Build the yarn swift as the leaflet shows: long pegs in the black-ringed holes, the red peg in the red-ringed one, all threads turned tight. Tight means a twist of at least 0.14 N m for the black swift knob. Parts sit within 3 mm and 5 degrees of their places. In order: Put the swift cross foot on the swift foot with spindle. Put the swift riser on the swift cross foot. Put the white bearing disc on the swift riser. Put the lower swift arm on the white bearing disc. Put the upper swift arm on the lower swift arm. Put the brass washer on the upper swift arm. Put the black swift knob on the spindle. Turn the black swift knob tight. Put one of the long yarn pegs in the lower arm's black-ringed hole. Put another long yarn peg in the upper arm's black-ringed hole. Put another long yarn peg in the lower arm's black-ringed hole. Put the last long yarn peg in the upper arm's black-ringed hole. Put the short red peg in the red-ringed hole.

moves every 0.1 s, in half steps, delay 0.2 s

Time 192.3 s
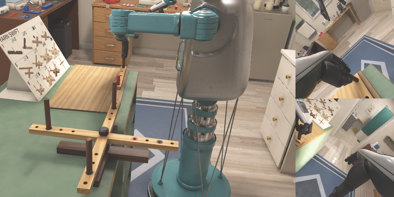C527 R520602697500600500402500520096t515488623i521606624m504606625e610527700 L479633634500600500494500400010t515466625i524442626m507441626e482566541

Lt501491497
L500490500t501494498m500502499
L500470500
L499452492
L501440478
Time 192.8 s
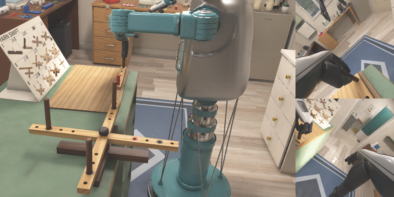C527 R520602697500600500402500520096t515488623i521606624m504606625e610527700 L479631634500600500494500400009t515465624i524442625m506441625e482565541

L505448454m500503499e489458449
L506464421e488462422
L507478398t500493498i499504499e490470400
L506484390m500504498e497478393
L509486391e505484392
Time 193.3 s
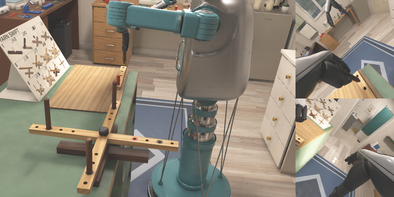C527 R520602697500600500402500520096t515488623i521606624m504606625e610527700 L481619619500600501494501400009t515465624i524442625m507441625e479556525

L509486391e513490392
L509484391e522488393
L508486389497502499500
L508486389
L510486390
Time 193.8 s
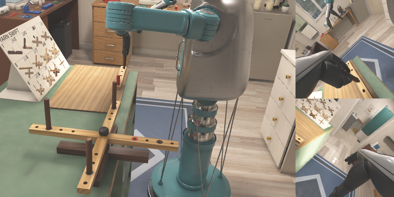C527 R520602697500600500402500520096t515488623i521606624m504606625e610527700 L483615590500600501494501400009t515465624i524442625m507441625e484552496

L513486392
L515490391e567500400
L517490390
L519492390497500499500
L519492390
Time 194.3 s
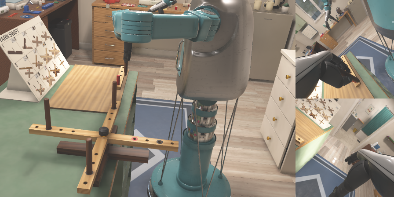C527 R520602697500600500402500520096t515488623i521606624m504606625e610527700 L487612562499600500494500400009t515465624i524442625m507441625e500553469

L521494391
L524494392
L524494392
L526496391
L528496391
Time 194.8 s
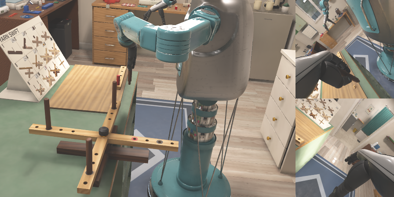C527 R520602697500600500402500520096t515488623i521606624m504606625e610527700 L493610533499600500494500400009t515465624i524442625m507441625e528559451

L528496391e608526481
L528498391e600528490
L528498393497502499500e592528497
L530496392
L532498391497500499500
